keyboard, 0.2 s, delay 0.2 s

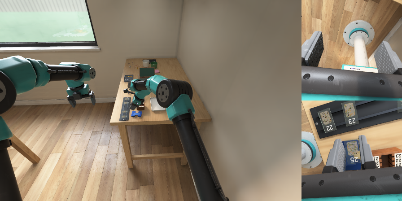R -136 629 715, -50 87 1, 2 0 100, 26. L -372 452 548, 0 100 0, 98 0 19, 94. Camera 693, 0 62 78, 100 0 0

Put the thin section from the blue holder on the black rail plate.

R> a23 f6 w19 q1 x3
